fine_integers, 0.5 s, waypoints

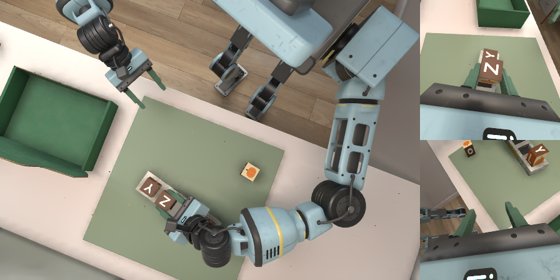R 436 -113 960, 8 70 -71, 99 -11 0, 66. L 627 110 946, 8 -77 -64, -100 -9 -2, 41. Base. Camera 496 155 1839, -8 -7 -99, -65 76 0
43567,-11292,96023,-18673,-16732,-7749,6587,62734,10977,94627,17789,-16517,8603,4087,0,0,0

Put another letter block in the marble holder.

43533,-11286,96036,-18682,-16723,-7729,6587,62984,11173,94018,17923,-16308,8377,3122,-20,-1,0
